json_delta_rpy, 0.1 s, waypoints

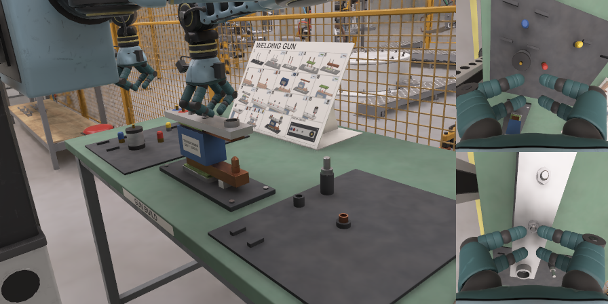R 334 -22 151, 0 0 -100, 98 18 0, 13, tips 19 -14 109, 19 14 109, -19 14 109, -19 -14 109. L 334 378 165, 0 0 -100, 97 25 0, 18, tips 19 17 109, 19 -17 109, -19 -16 109, -19 17 109. Base. Camera -129 -778 381, 52 79 -33, 81 -58 -9

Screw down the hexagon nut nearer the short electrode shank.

{"right": {"position": {"x": 10.1, "y": 5.2, "z": 0.2}, "rotation": {"roll": 0.0, "pitch": 0.1, "yaw": 36.0}, "grip": 0.10, "thumb": {"thumb_x": 0.0, "thumb_y": 2.5, "thumb_z": 0.0}, "index": {"index_x": 0.0, "index_y": -2.5, "index_z": -0.1}, "middle": {"middle_x": 0.0, "middle_y": -2.4, "middle_z": 0.1}, "ring": {"ring_x": 0.0, "ring_y": 1.9, "ring_z": 0.6}}, "left": {"position": {"x": 0.7, "y": -0.2, "z": 0.2}, "rotation": {"roll": 0.1, "pitch": -0.2, "yaw": -0.2}, "thumb": {"thumb_x": 0.0, "thumb_y": -0.1, "thumb_z": -0.1}, "index": {"index_x": 0.0, "index_y": -0.8, "index_z": -0.3}, "middle": {"middle_x": 0.0, "middle_y": 0.6, "middle_z": -0.6}, "ring": {"ring_x": 0.0, "ring_y": -0.6, "ring_z": 0.1}}, "base": {"forward": 1.0, "left": 0.1, "turn_left": 0.0}}
